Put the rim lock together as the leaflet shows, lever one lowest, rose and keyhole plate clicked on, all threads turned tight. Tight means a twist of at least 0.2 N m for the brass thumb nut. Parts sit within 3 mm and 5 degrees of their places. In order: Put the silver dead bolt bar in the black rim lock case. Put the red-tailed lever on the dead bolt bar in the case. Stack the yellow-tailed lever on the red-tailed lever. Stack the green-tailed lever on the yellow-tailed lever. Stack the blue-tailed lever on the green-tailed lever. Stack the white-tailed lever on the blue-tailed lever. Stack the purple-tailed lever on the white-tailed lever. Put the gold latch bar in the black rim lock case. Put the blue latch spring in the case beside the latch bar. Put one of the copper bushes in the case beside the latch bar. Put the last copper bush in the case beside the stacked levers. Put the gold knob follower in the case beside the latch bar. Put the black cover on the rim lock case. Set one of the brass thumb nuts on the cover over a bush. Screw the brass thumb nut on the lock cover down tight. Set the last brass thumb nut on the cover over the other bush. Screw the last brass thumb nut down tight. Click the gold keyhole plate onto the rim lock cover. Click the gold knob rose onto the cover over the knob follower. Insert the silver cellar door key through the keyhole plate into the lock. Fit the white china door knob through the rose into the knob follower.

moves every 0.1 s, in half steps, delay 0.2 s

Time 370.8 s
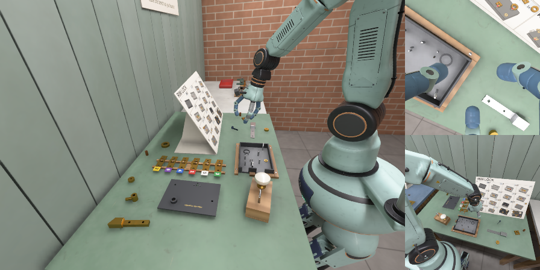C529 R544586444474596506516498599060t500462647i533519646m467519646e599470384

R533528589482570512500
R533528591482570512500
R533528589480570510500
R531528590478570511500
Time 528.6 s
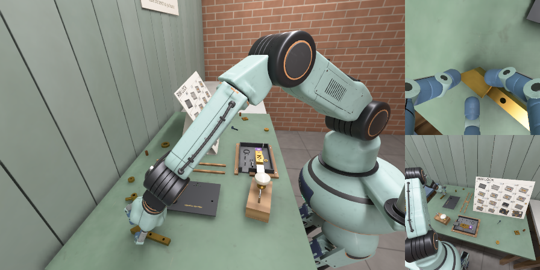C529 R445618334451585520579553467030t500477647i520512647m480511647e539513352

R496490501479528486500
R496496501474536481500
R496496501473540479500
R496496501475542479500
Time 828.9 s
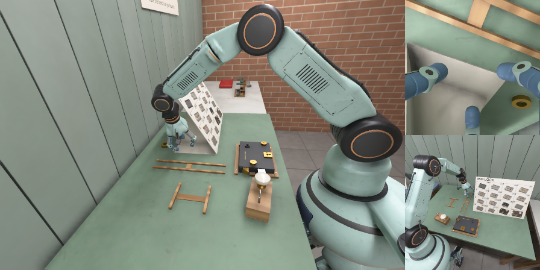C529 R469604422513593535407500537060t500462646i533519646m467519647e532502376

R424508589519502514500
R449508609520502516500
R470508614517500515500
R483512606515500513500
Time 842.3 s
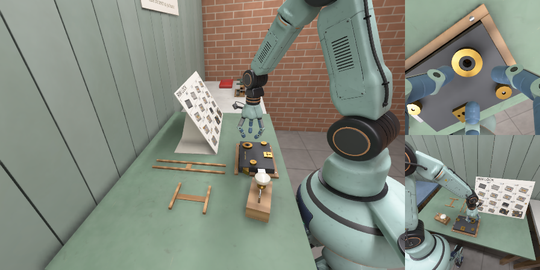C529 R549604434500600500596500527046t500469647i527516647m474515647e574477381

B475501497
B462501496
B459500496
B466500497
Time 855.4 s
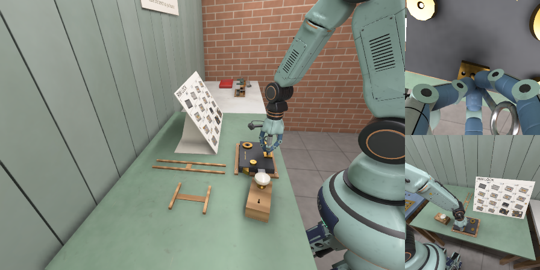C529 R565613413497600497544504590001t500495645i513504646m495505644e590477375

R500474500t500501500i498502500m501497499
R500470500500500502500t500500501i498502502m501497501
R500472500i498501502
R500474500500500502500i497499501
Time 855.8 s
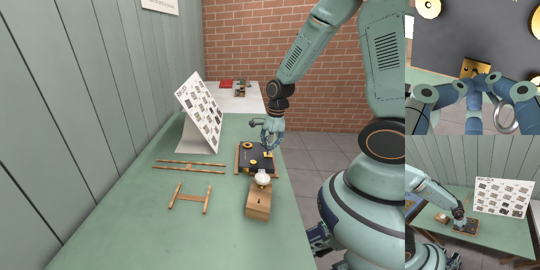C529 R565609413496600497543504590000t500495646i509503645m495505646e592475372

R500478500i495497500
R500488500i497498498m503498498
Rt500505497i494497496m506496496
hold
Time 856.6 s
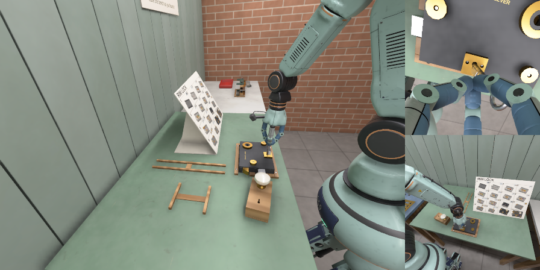C529 R565603413495600497544504590000t500493647i507504647m494504647e596473367

R489508496496528489500
R493508497496522493500
R496508499497514496500
R500512498500506498500
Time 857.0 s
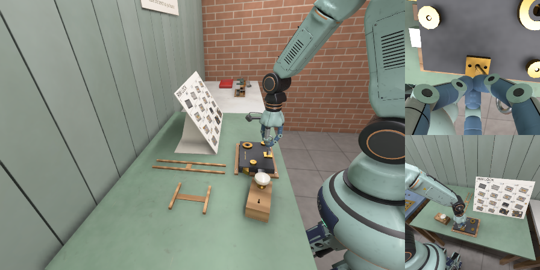C529 R563605412502600495562503578000t500493647i507504647m494504647e592475370

R500516500
R500520500500500498500
R498522500
R498526500500500498500t500503498
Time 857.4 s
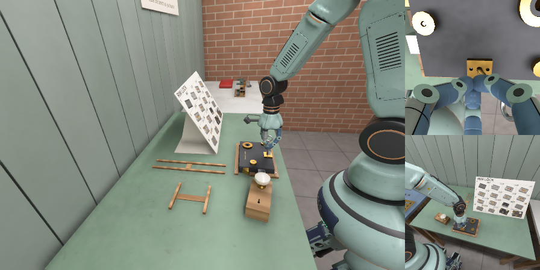C529 R563607412503600494565503576000t500493647i507504647m494504647e591476372

R500524500500500498500
R500522500500500498500m505498498
R500518500i495498498
hold
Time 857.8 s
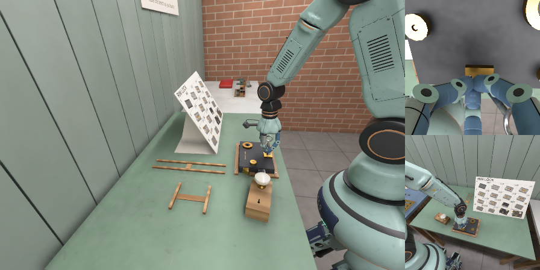C529 R563613412505600493566502576000t500493647i507504647m494504647e586478377

Rm505498497
hold
hold
Rt500502499i496498498m503498498
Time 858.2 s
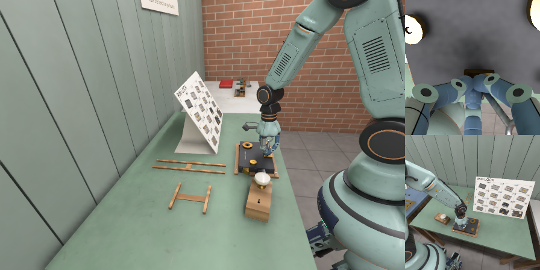C529 R563615412505600493565502576000t500493647i507504647m494504647e586479377

Rt500494500i503502499m496503500
Rt500483500i512507500m486508500
Rt500484499i515509500m483511500
Rt500486500
Rm492504500
Ri503502500m497501500
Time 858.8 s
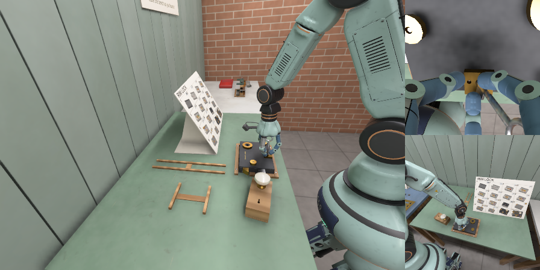C529 R563615412505600493565502576023t500479646i516509646m484511647e586479377

hold
hold
Rm500499500
Rt500501500
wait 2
R500492500
R500482500
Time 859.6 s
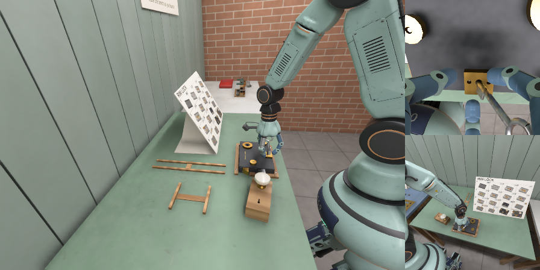C529 R563615412505600493565502576038t500473647i523513647m476514647e586479377

R500478500
R500480500
hold
hold
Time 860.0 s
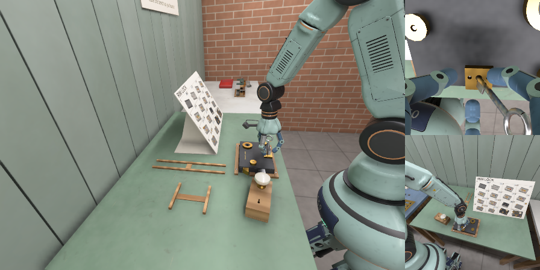C529 R563611412505600493565502576038t500473647i523513647m476514647e588477375

R500500500
hold
hold
R501498504495494503500
R504496509487490507500
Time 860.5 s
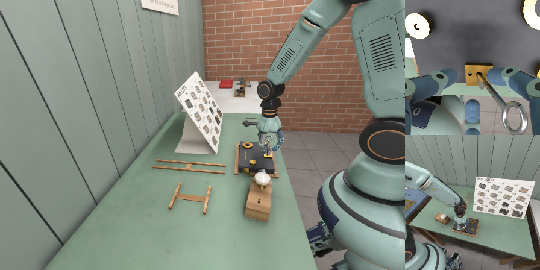C529 R563610412505600493565502576038t500473647i523513647m476514647e588477374

R507496515482486510500
R509496516476484513500
R510494518477482515500
R508494519477482517500
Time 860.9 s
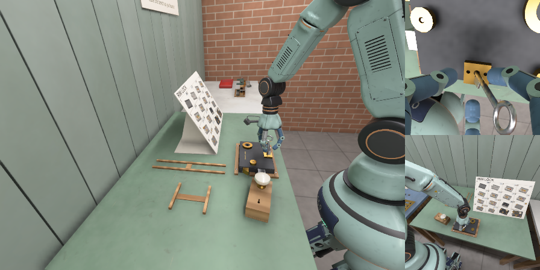C529 R564609414499598480557516581038t500473647i523513647m476514647e589479380

R508494519477482519500
R508496519477482519500
R507496515481486516500
R504498509488490511500
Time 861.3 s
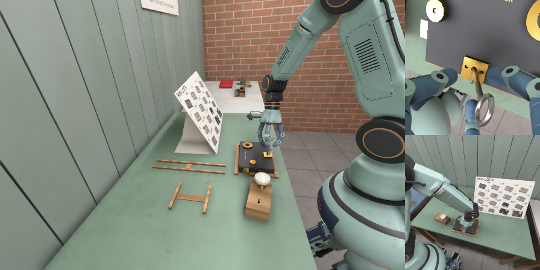C529 R565608417490593463542537583038t500473647i523513647m476514647e589482389

R503500504495494505500
R500500502498498502500
hold
R500500500
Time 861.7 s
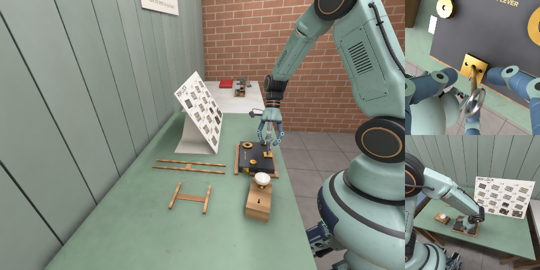C529 R566607419487590457536544582038t500473647i523513647m476514647e590484393

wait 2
R502500500498504498500
R504502501498506498500t500505500i496498500m504497500
hold
Rt500505500i496498500m504497500
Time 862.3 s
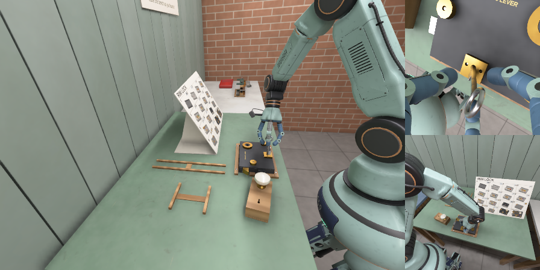C529 R566607418487589457537545582038t500473647i523513647m476514647e590484393

Rt500505500i496498500m505498500
Rt500505500i496498500m505498500
Rt500505500i496497500m505498500
Rt500505500i496497500m505497500
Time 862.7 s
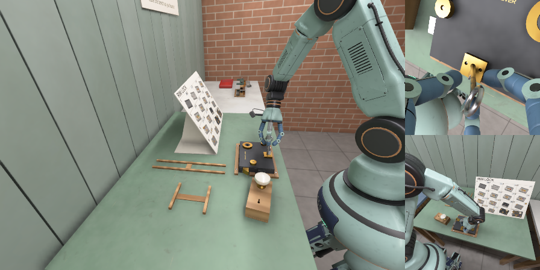C529 R566607419486589457538545581027t500479647i519511647m481511647e590484393

Rt500505500i496497500m504497500
Rt500505500i495498500m505497500
Rt500505500i495498500m505497500
Rt500505500i495498500m505497500
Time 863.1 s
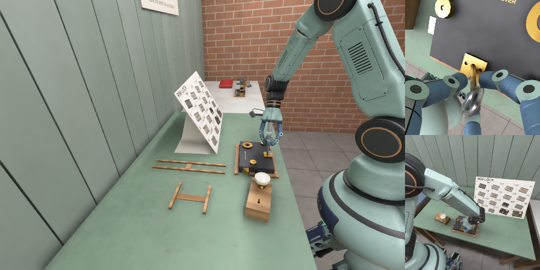C529 R566607419486589457538545581013t500487647i513507647m487507647e590484393

Rt500505500i495497500m505497500
Rt500502499i499499499m502499499
Rt500503497i495497496m506497496
Rt500506496i491494494m510495494
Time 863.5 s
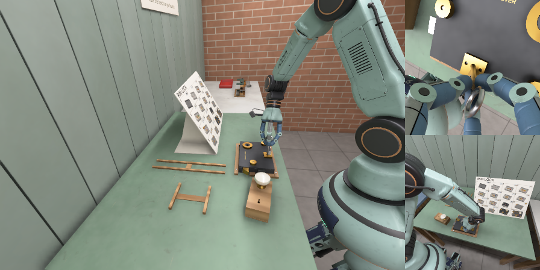C529 R566607419486589457538545581004t500491647i510506648m491505648e590484393

Rt500509496i488493493m511493493
Rt500508496
hold
hold
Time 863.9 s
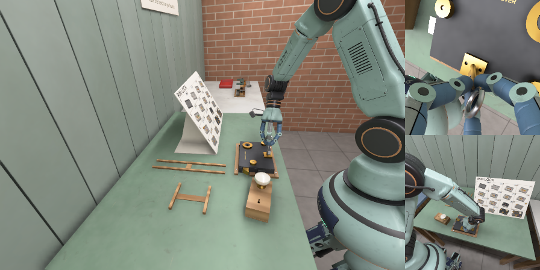C529 R566607419486589457538545581002t500492646i509505646m492504647e590484393

R500498498504498499500m511495493
R499498494510496498500
R496496491516492497500
R496496489519488494500
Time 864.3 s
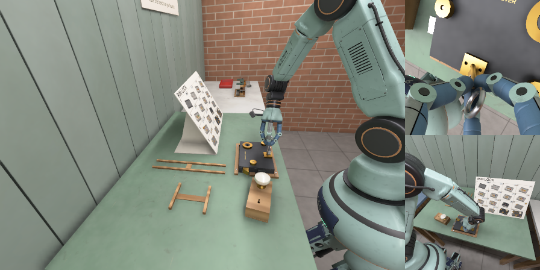C529 R566607419487590458538544581002t500492646i509505646m492504646e590484392

R495494487524486495500
R495494485527486494500
R495496485531484494500
R495498485529484494500
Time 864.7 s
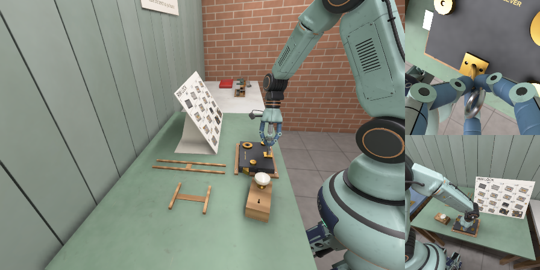C529 R566607416493596473531528591002t500492646i509505646m492504646e591478381

R497498484527486494500
R497498486524488495500
R498498490518490496500
R497498495510494498500
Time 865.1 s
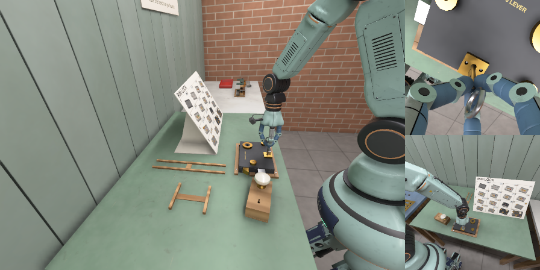C529 R565606414500600493522506597002t500492646i509505646m492504646e593475371

R500500498504498499500
R500500500
hold
hold
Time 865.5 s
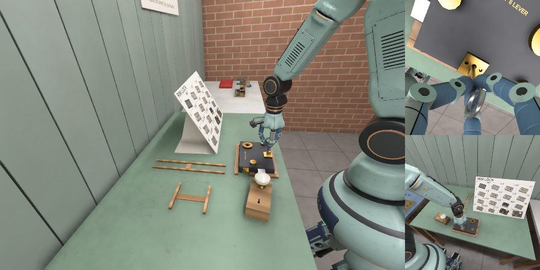C529 R565606413501600500518500598002t500492646i509505646m492504646e593474369

R500500498502500500500
R498500498
hold
hold
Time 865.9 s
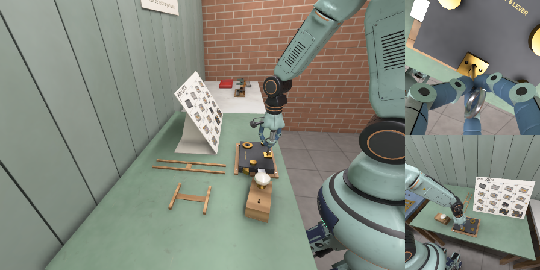C529 R564606413501600501518499598002t500492646i509505646m492504646e593474369

R500502500
R500504500
R500504500
R500504500
R502504500
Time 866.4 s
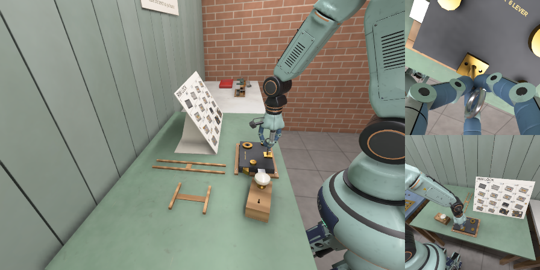C529 R564607413501600501518499598002t500492646i509505646m492504646e593474369

R502504500
R500504500
hold
hold
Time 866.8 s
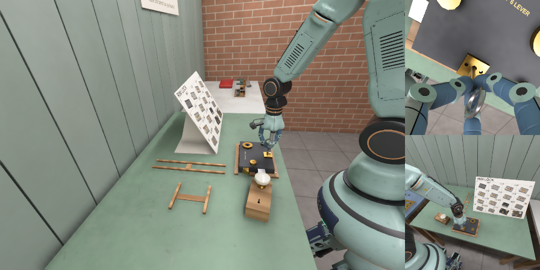C529 R564607413501600501518499598002t500492646i509505646m492504646e592475370

hold
R500504500500500502500i488495493m510496494
R500508500
R502514500
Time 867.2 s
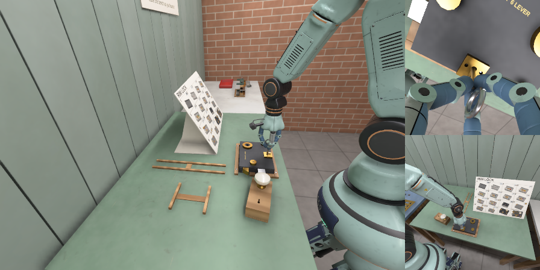C529 R564608413501600501518499598002t500492646i509505646m492504646e592475370

R502518498
R500520500
R500518500
R498516500500500498500
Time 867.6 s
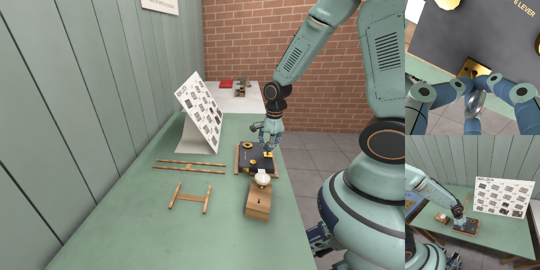C529 R564612413501600501518499598002t500493646i509506646m492505646e590476373

R498512500499500496500
hold
hold
hold
